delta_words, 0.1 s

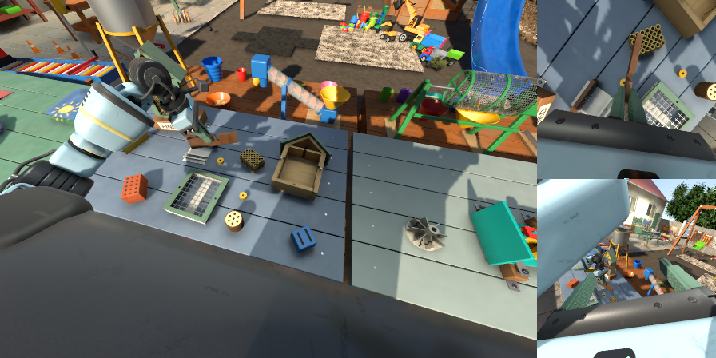R 156 -22 153, -61 7 79, 70 -42 58, 110. L -195 400 431, 34 94 7, 20 0 -98, 8. Base. Head 15 56. Camera 531, 0 83 56, 100 0 0

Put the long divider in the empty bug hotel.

R right 0 L right 63 near 15 ccw 12 close 8 B500500500 E500500
